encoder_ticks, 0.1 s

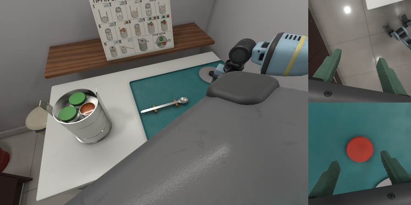R joints 125 104 -120 112 81 -73 -98, 296 -560 75, 0 1 -100, 95 30 0, 72. L joints 122 73 -75 126 -74 107 8, 368 339 318, 0 0 -100, -74 -67 0, 62. Torso joints 429. Base. Head -39 54. Camera 159 -46 568, 46 -37 -81, -63 -78 0
3471,3237,686,3320,2965,1213,932,72,3438,2879,1200,3478,1207,3270,2137,62,429,0,0,2048,1605,2663

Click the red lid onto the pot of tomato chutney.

3461,3226,671,3312,2961,1238,937,72,3438,2878,1200,3478,1207,3270,2137,62,429,0,0,2048,1605,2663
